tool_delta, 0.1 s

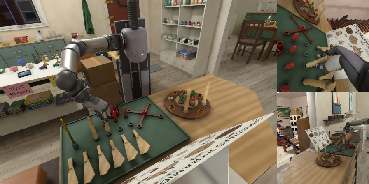R -167 373 395, 0 100 0, 97 0 -23, 8, tips 12 28 105, 18 51 106, 4 46 105, -11 43 103. Base. Camera 485, -4 54 84, 100 7 0

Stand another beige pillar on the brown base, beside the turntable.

R512512460500500498492t501506499i500495498m500499500r500500500 B500500500
